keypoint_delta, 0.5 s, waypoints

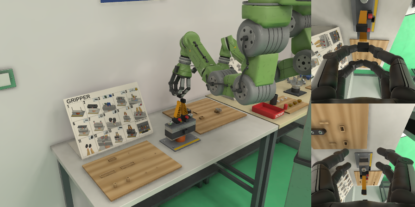R 324 533 1414, -21 97 -15, 59 0 -81, 60, tips 19 -38 146, 18 38 147, -18 38 146, -18 -38 146. L 96 485 1242, -23 96 -13, 59 3 -81, 18, tips 19 16 145, 18 -17 145, -18 -4 141, -18 5 141. Base. Camera 762, -1 40 92, 100 2 0

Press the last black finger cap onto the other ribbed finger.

R500500500497500503503500496t500500500i500500500m500499500r500500500 L499505499492499512509500488t500471485i500541475m500528482r500474482 B500500500
